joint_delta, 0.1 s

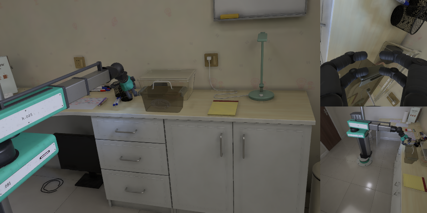R joints -80 121 152 9 -49 -38, 184 905 117, 0 67 -75, -42 68 60, 20, tips 18 -18 131, 18 18 131, -18 18 131, -18 -18 131. Torso joints 720. Camera 924 -694 695, -32 88 -36, 95 30 -10

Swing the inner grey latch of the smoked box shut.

R500500500500503499501t500500500i500500500m500501500r500500500
